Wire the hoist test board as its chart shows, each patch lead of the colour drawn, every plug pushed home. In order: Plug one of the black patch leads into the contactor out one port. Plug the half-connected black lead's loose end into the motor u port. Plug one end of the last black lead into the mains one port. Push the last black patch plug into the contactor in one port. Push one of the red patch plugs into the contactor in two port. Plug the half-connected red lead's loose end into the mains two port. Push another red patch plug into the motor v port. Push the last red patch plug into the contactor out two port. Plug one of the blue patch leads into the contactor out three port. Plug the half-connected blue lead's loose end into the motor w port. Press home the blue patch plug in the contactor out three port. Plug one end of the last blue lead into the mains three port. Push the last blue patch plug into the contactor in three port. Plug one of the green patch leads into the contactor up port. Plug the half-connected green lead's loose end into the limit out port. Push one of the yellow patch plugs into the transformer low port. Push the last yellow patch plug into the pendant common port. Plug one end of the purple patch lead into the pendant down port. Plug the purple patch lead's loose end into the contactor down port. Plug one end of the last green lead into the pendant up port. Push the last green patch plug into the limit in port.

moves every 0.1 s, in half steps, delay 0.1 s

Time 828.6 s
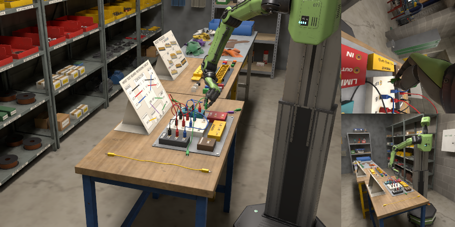C524 R549695719454580460554489417001t513535625i516558627m507546562r490543556e582592761

R497532483504518500500t503514496i502485495
R498524486502514501500t502515495i502485494
R498518490500510500500t502514496i501486495
R499508493
hold
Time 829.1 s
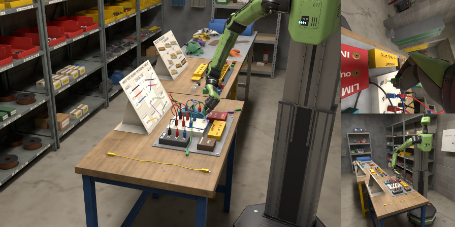C524 R548701715449580468542491410002t514535625i516557626m507546562r490543556e587597760

hold
hold
hold
R499506497497504501500
R498512495492506503500
R497512492494506504500
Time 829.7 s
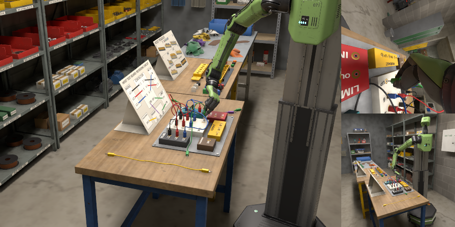C524 R548702715448579467540489409002t514535625i516557626m507546562r490543556e588599759

R497508492497504501500
R496506494500504500500
R498506495
R500506496500502500500
R500504496500502500500
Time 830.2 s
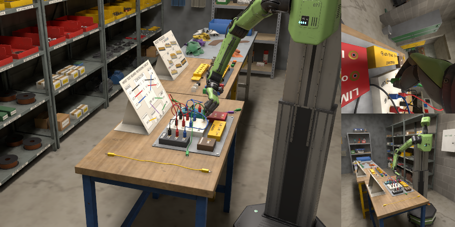C524 R547704713446578468537488408002t514535625i516557626m507546562r490543556e590602758

R499504497500502500500
R497504496500502500500
R499504497
R500504500500502500500
hold
